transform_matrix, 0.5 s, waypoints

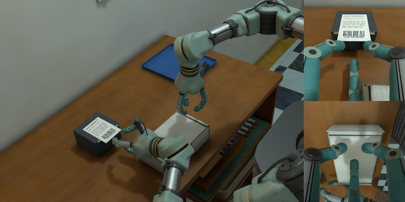R 525 -87 129, 3 0 -100, -85 53 -3, 30, tips 0 -23 146, 20 12 147, -20 12 146. L 643 123 85, 94 2 -34, 19 -86 47, 38, tips 0 27 147, 24 -14 147, -23 -14 146. Base. Camera -29 674 963, 53 -55 -65, -77 -63 -9
right matrix: -0.526 -0.850 0.033 0.525 -0.851 0.526 -0.002 -0.087 -0.016 -0.029 -0.999 0.129; gripper: 0.030; thumb: 0.000 -0.023 0.146; index: 0.020 0.012 0.147; middle: -0.020 0.012 0.146
left matrix: 0.283 0.190 0.940 0.643 0.505 -0.863 0.022 0.123 0.815 0.469 -0.340 0.085; gripper: 0.038; thumb: 0.000 0.027 0.147; index: 0.024 -0.014 0.147; middle: -0.023 -0.014 0.146
base: 0.000 0.000 0.000

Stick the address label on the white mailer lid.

right matrix: -0.525 -0.850 0.034 0.526 -0.851 0.526 -0.004 -0.086 -0.015 -0.031 -0.999 0.128
left matrix: 0.283 0.190 0.940 0.665 0.505 -0.863 0.022 0.124 0.816 0.468 -0.340 0.084; gripper: 0.034; thumb: 0.000 0.022 0.147; index: 0.021 -0.012 0.147; middle: -0.020 -0.012 0.146
